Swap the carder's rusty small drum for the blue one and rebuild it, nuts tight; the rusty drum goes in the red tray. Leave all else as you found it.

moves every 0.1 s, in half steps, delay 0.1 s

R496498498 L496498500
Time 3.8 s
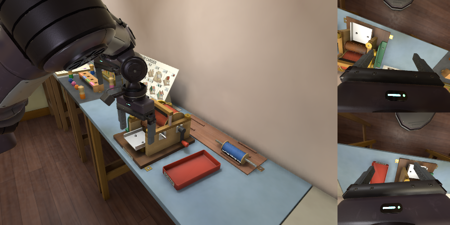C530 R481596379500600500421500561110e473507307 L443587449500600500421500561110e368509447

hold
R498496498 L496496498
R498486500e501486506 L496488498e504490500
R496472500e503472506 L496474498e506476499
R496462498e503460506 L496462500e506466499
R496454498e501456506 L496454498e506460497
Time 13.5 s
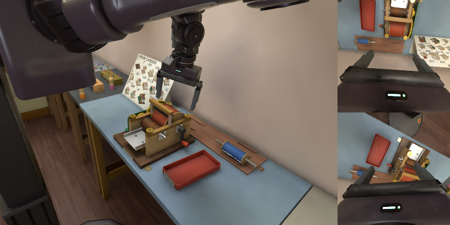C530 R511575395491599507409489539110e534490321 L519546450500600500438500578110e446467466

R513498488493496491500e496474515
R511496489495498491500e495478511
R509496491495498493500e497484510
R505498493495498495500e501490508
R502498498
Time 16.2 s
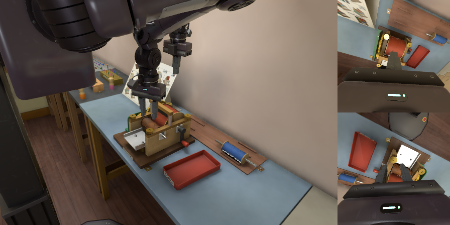C530 R488598410500600500408500539036e534492366 L512573459500600500572500431000e443470471

L489532511500608500500e506530517
L489534511500610500500e508528513
L489532509500610500500e506526513
L489532509500608500500e504530516
L489534509500608500500e502532518
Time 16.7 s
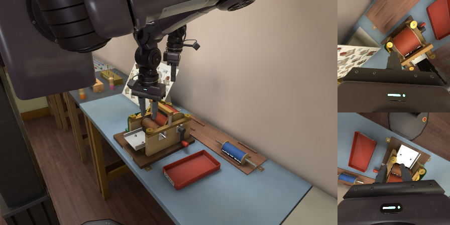C530 R488598410500600500408500539036e534492366 L510583462499600500477500403000e444477476

L487534512500608500500e504530514
L487532512498608500500e501526512
L489534509498608500500e503530512
L491532509500606500500
L491528509500606498500
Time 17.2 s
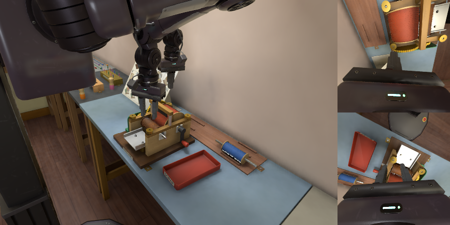C530 R488598410500600500408500539036e534492366 L507593465499600500405499470000e444484480

L491522507500602498500
L492514503500564500500
L496504500500522500500
L498498498500504500500
hold
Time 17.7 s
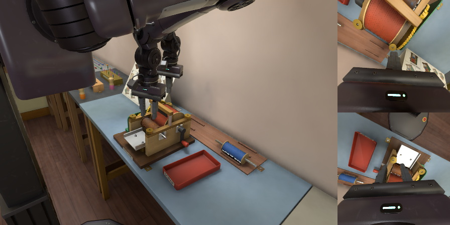C530 R488598410500600500408500539036e534492366 L506598467500600500407500538000e445483478

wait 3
R496498498 L496498498
hold
R498498498
L498498498
hold
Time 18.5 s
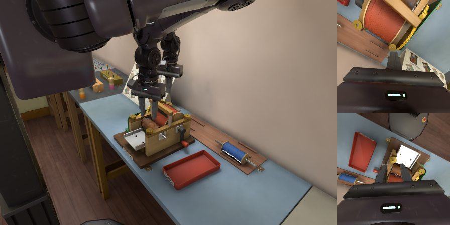C530 R488598410500600500408500539036e534492366 L506598467500600500408500538000e445482478

R498504498 L498502498500502500500
R500516498500502500500 L500512498500506500500
R502536500500504500500 L502528500500512500500
R502556502500506500500e505550509 L504546500500516500500
R500562500500508500500e507562505 L502554500500514500500
R500552498500508500500e504556502 L500546498
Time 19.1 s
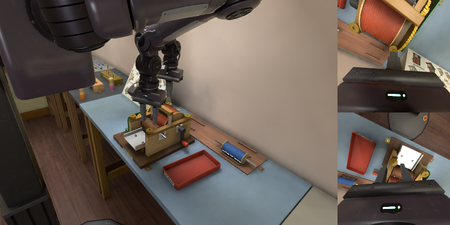C530 R488605410500600500409500541036e534499367 L506604467499600500411499546000e448486477

R498536498502506500500e506546497 L498534500
R496524498502504498500e503538494 L498526498
R496514498500516500500e501528494 L496520498
R498506498500540500500e503524490 L496518498
R500502500500544500500 L496524498500502500500
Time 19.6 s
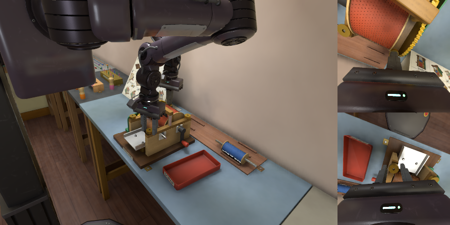C530 R488615410500600500413500550036e535510366 L507613467500600500412500548000e451492476

R502500502500524500500
hold
hold
R500498502500500500481
hold
hold
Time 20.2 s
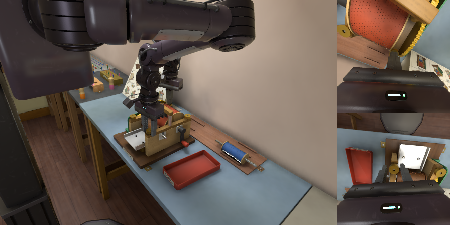C530 R488616410500600500425500567036e536513365 L507613467500600500413500549000e451493476

hold
hold
hold
hold
hold
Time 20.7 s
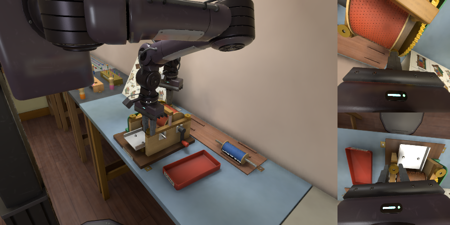C530 R488616410500600500425500566026e536513365 L507613467500600500413500549000e451493476

hold
hold
hold
hold
R504500502
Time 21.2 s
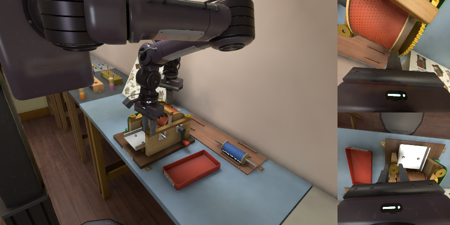C530 R488616410500600500425500566026e536513365 L507613467500600500413500549000e451493476

hold
hold
R504500502500458500500 L496524498500454500500
R504500502500414500500 L496524498500406500500
R502500500500398500500e496472515 L496524498500390500500e485562530
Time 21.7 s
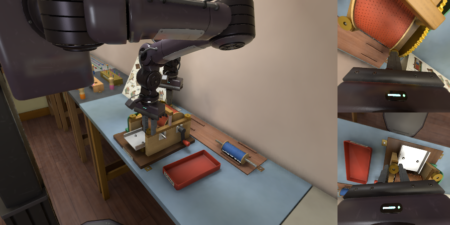C530 R488616410500600500412500548025e536512365 L507613467500600500404500527000e450494477

R502500500500394500500 L496524498500390500500e483566530
R502500500500396500500 L496524498500390500500
R502500500500396500500 L496524498500390500500
R500500500500396500500e492472517 L496524498500390500500
R500500500500396500500 L498524498500390500500
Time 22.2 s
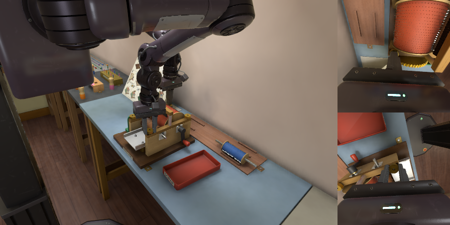C530 R488616410500600500412500452025e534505369 L507613467500600500428500431000e446505484

R500500500500396500500 L498524498500388500500
R500500500500396500500e498492504 L498524498500388500500e498534502
R500500500500396500500 L498524498500390500500e498530500
R500500500500396502500e502504498 L498524498500390500500e494536503
R500500500500396502500 L498524498500388500500
